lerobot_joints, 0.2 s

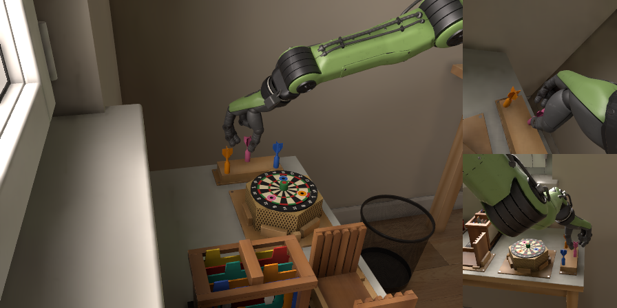R joints -6 35 79 -53 65, 414 -492 820, 2 -2 -100, 57 -82 3, 28, tips 15 25 124, 24 69 125, 6 69 125, -10 40 66. Torso joints 844. Base. Camera 686 269 1295, -26 -81 -53, -95 30 2
{"j1.pos": -5.5, "j2.pos": 34.7, "j3.pos": 79.1, "j4.pos": -53.5, "j5.pos": 65.3, "grip.pos": 30, "thumb_x.pos": 14.5, "thumb_y.pos": 25.5, "thumb_z.pos": 124.1, "index_x.pos": 23.5, "index_y.pos": 69.0, "index_z.pos": 125.2, "middle_x.pos": 6.2, "middle_y.pos": 68.8, "middle_z.pos": 125.0, "ring_x.pos": -10.1, "ring_y.pos": 40.1, "ring_z.pos": 65.9, "t1.pos": 843.8, "forward.pos": 0.0, "left.pos": 0.0, "turn_left.pos": 0.0}

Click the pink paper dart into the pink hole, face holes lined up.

{"j1.pos": -5.4, "j2.pos": 34.6, "j3.pos": 78.8, "j4.pos": -53.4, "j5.pos": 65.2, "grip.pos": 31, "thumb_x.pos": 14.5, "thumb_y.pos": 24.3, "thumb_z.pos": 124.3, "index_x.pos": 23.5, "index_y.pos": 69.5, "index_z.pos": 125.2, "middle_x.pos": 6.1, "middle_y.pos": 69.2, "middle_z.pos": 125.1, "ring_x.pos": -10.1, "ring_y.pos": 40.2, "ring_z.pos": 66.2, "t1.pos": 843.9, "forward.pos": -0.1, "left.pos": 0.0, "turn_left.pos": 0.0}
